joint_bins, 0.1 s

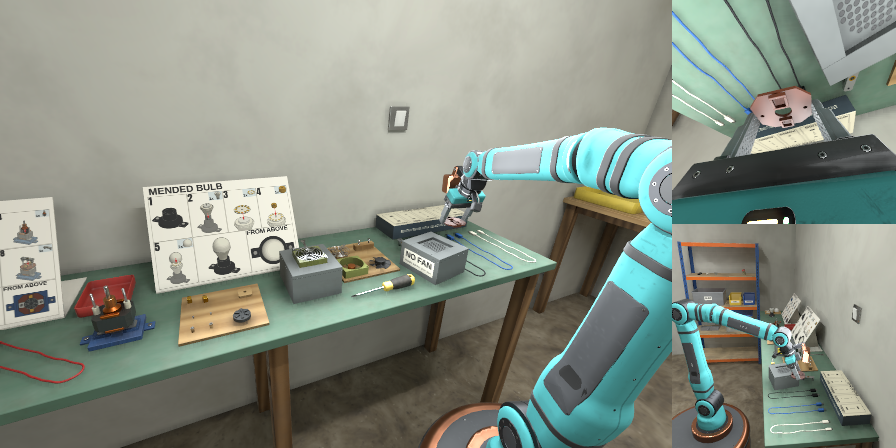R joints 40 -13 117 3 52 -9, 488 -343 136, 33 -23 -92, 54 84 -1, 73. Camera 63 644 521, 66 -65 -39, -69 -72 2

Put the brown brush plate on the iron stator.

117 126 128 127 130 136 147
